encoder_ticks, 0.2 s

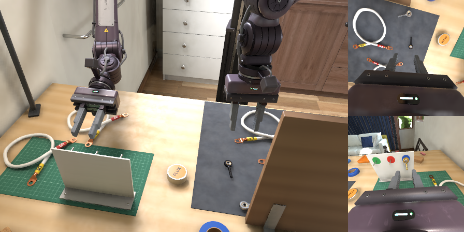R joints 65 45 -122 68 38 -18 -86, 697 -300 109, 95 16 -25, 17 -99 1, 32. L joints 92 11 -114 72 -66 0 168, 571 62 129, 15 5 -99, 27 -96 -1, 44. Torso joints 816. Camera 1093 41 555, -74 -22 -63, -30 95 2
2787,2565,657,2817,2476,1848,1075,32,3094,2176,746,2869,1298,2049,3962,44,816

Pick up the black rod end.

2799,2564,639,2821,2480,1841,1083,32,2999,2130,800,2750,1295,1967,3932,44,814
